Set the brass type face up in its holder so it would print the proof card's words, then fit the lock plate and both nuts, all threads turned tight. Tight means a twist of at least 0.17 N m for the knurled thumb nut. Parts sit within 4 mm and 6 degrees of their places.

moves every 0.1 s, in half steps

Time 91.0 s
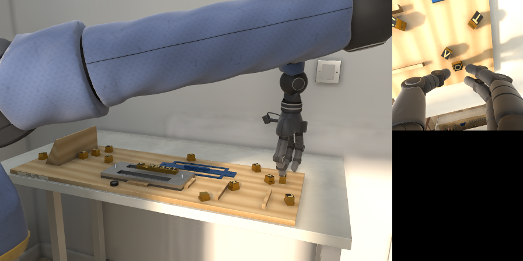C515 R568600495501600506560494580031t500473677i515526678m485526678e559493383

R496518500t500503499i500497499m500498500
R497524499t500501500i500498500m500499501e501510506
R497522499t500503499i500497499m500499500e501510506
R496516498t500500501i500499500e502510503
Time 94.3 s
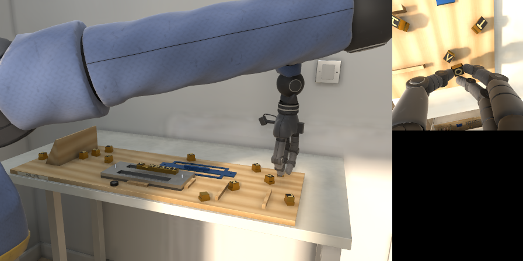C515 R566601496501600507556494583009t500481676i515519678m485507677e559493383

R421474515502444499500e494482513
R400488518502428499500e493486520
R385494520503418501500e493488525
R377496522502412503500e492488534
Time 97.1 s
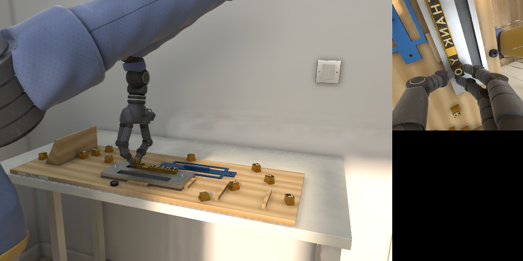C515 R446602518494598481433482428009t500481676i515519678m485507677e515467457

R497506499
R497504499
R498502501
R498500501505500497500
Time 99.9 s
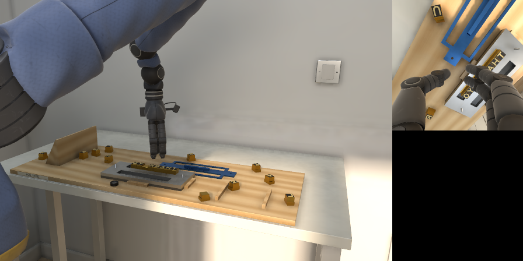C515 R466599528504600495528494404031t500472676i515527678m485526678e513456451

R555496531502412499500e487482498
R556496530502412499500e489484497
R556496530500412500500e491486496
R555496528500412500500e490486499
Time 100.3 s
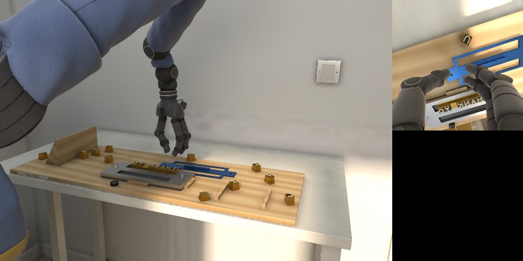C515 R479599535506600498581494441031t500472676i515527678m485526678e510452450

R554496529502414499500e495492499
R550496527502418499500e520518495
R546498524500426500500e545548490
R539498519500440500500e554558490
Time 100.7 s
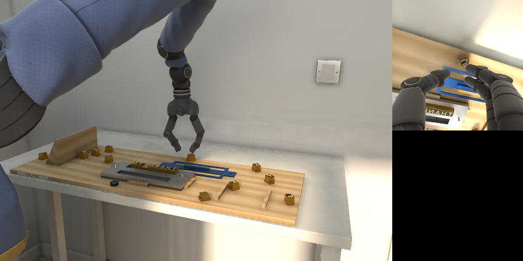C515 R490599541505600501600495495031t500472676i515527678m485526678e514454448

R529500514501456497500e546556492
R514502508501474497500e531544498
R502506503499486498500e520534502
R498502501
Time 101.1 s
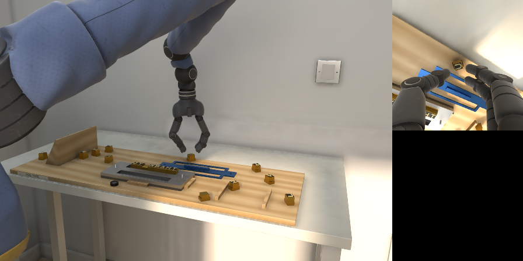C515 R493600543506600503599494512031t500472676i515527678m485526678e521463447

hold
hold
hold
R498510501t500502500i500499500m500499500e515530503
R499522503t500505499i500496499m500497499e525550504
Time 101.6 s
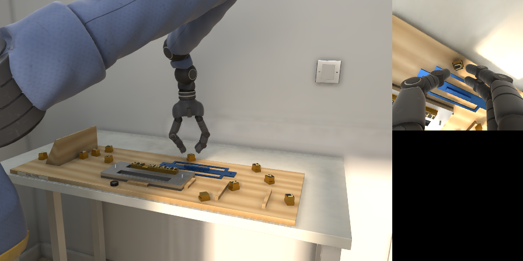C515 R493600543506600502599494513031t500472676i515527678m485526678e522465447

R501528502t500501500i500499500m500499500e520546507
R500522500t500503499i500497499m500497499e508528509
R497516499502500499500t500499501i500500501m500500501e504518507
R495510499e503514505
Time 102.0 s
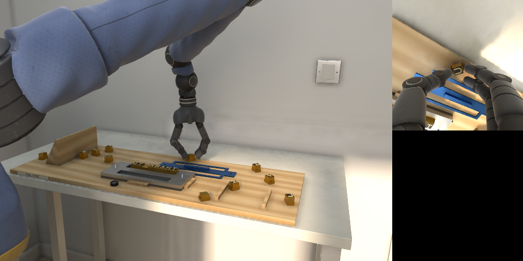C515 R494607543506600503599494513026t500476676i515524678m485524677e525471449

R496504498e502510503
Rt500499500
hold
hold
R498496501t500506500i500494500m500494500
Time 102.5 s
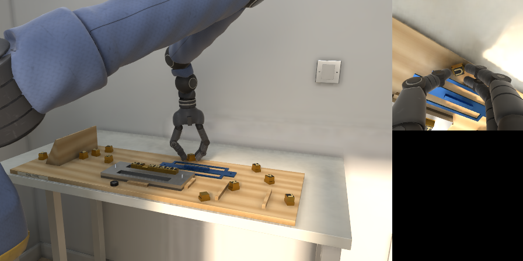C515 R493608543506600503599494512028t500474677i515525679m485525678e525472449

R498496501500502500500t500505500
Rt500505500i500494500m500494500
Rt500505500i500494500m500494500
Rt500505500i500499500m500494500
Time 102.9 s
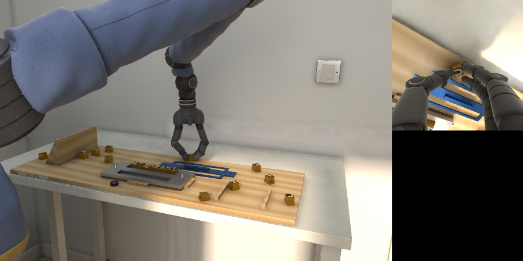C515 R494608543506600503599494512017t500479677i515519679m485519678e525472449

Rt500500499i500499499m500494500
Rm500494500
Rm500494500
Rm500494499
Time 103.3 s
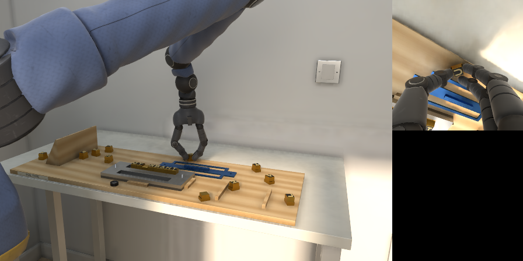C515 R494608543506600503599494512013t500479676i515519679m485511679e525472449

Rt500503500i500497499m500499499
Rt500506498i500495498m500499498
hold
R497496499500498500500i500494498m500499499
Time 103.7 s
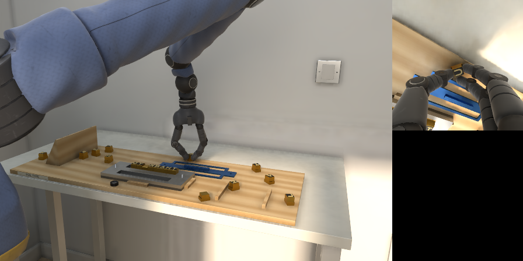C515 R494608543506600503599494512010t500481676i515519678m485508677e525472449

Rt500504499
hold
hold
hold
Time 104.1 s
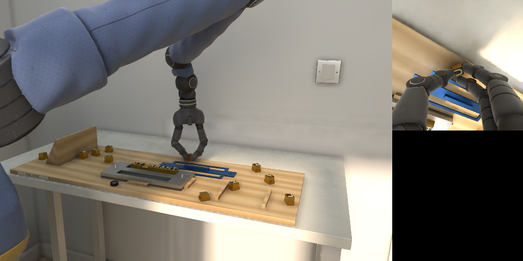C515 R494608543506600503599494512010t500481676i515519678m485508676e525472449

hold
R497486499
R496474498500502500500
R490458494500510500500
R481450490501520497500
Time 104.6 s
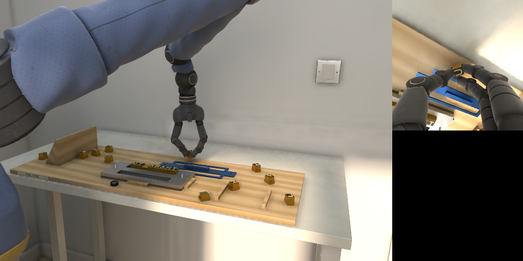C515 R493603543506600503599494509009t500481676i515519678m485508676e525469447

R470456487501536497500
R458472483501554497500
R446488478501568497500e489506518
R438496473500578496500e486510524
